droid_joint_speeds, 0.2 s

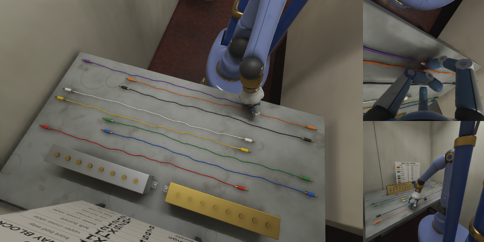R joints -3 -9 2 142 31 49 -106, 304 120 8, 0 38 -92, -1 92 38, 29, tips 0 28 102, 17 10 132, -17 9 132. Torso joints 397. Base. Camera 706 -96 676, -34 -9 -94, -30 95 2

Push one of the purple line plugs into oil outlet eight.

[0.00, 0.00, 0.00, 0.00, 0.00, 0.00, 0.00, 0.80, 0.000, -0.003, -0.008, 0.000, 0.000, 0.000, 0.000, 0.000, 0.000, 0.000, 0.000, 0.000, 0.00]
